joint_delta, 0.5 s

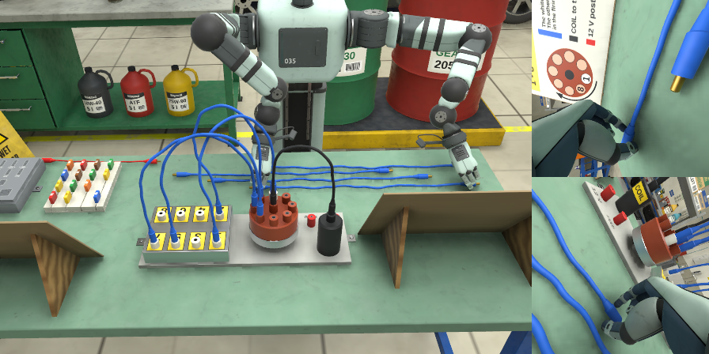R joints 115 11 46 120 63 30 11, 464 -130 13, 0 -21 -98, 100 0 0, 14, tips 13 21 104, 13 58 105, 6 36 62, -9 34 55. L joints 92 79 72 114 51 48 -77, 463 450 12, 0 50 -87, -100 0 0, 10, tips 12 -23 105, 13 -55 105, 5 -36 62, -8 -34 55. Torso joints 693. Base. Camera 1477 -87 856, -78 -2 -63, -1 100 -2

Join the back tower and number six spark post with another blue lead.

R499499500500501500502492t500506500i500492500m500500499r500500500 L500500499500498500499490t500493500i500508500m500500500r500500499 B500500500
